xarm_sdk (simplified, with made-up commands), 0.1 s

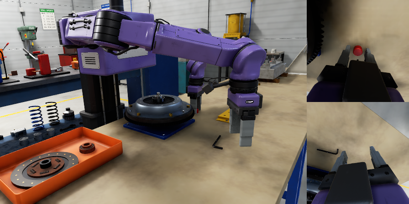R 637 -163 96, 0 0 -100, 58 -81 0, 72. L 328 200 16, -1 -1 -100, -9 100 0, 46. Base. Camera 792 -745 361, -58 76 -28, 80 60 -5
right.set_servo_cartesian([637.1, -162.7, 96.1, 179.8, 0.0, 35.5])
right.set_gripper_position(649)
left.set_servo_cartesian([327.8, 199.7, 16.2, -179.7, -0.4, -174.8])
left.set_gripper_position(418)
base.move(0.0, 0.0, 0.0)

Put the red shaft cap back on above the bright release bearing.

right.set_servo_cartesian([637.0, -162.6, 96.0, 179.8, 0.1, 35.5])
left.set_servo_cartesian([327.5, 199.8, 13.3, -179.6, -0.3, -174.8])
base.move(-0.1, 0.0, 0.0)
